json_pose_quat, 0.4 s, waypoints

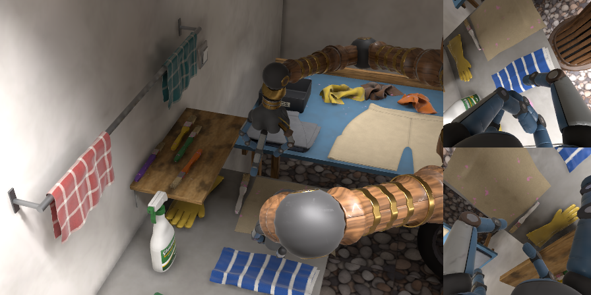R 626 -218 1127, 10 1 -100, 99 3 10, 53, tips 0 -42 174, 145 0 158, 0 31 163, -143 0 160. L 487 140 1099, 14 -45 -88, -95 -30 0, 38, tips 0 30 175, -27 0 110, 0 -27 179, 12 0 140. Base. Camera 279 1205 2206, 27 -76 -59, -95 -32 -1
{"right": {"position": [0.626, -0.218, 1.127], "rotation": [0.032, 0.695, 0.717, 0.036], "gripper": 0.053, "thumb": [0.000, -0.042, 0.174], "index": [0.145, 0.000, 0.158], "middle": [0.000, 0.031, 0.163], "ring": [-0.143, 0.000, 0.160]}, "left": {"position": [0.487, 0.140, 1.099], "rotation": [0.145, 0.783, -0.572, 0.197], "gripper": 0.038, "thumb": [0.000, 0.030, 0.175], "index": [-0.027, 0.000, 0.110], "middle": [0.000, -0.027, 0.179], "ring": [0.012, 0.000, 0.140]}, "base": [0.000, 0.000, 0.000]}

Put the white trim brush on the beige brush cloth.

{"right": {"position": [0.623, -0.219, 1.101], "rotation": [0.032, 0.686, 0.726, 0.038], "gripper": 0.033, "thumb": [0.000, -0.026, 0.163], "index": [0.146, 0.000, 0.157], "middle": [0.000, 0.025, 0.163], "ring": [-0.146, 0.000, 0.158]}, "left": {"position": [0.487, 0.141, 1.099], "index": [-0.026, 0.000, 0.114], "middle": [0.000, -0.028, 0.179], "ring": [0.018, 0.000, 0.129]}}
